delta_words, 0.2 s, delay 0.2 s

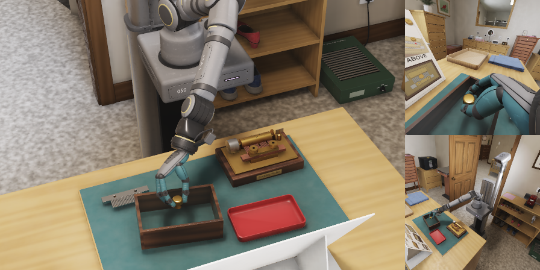R -96 1119 1087, 22 80 -56, -93 -1 -38, 16, tips 14 24 104, 20 53 106, 5 51 105. Base. Camera 1221, -2 65 76, 100 3 0

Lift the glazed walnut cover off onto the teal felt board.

R right 2 down 11 away 1 tipnear 1 ccw 2 tipright 2 close 15t501509498i499493498m500497498
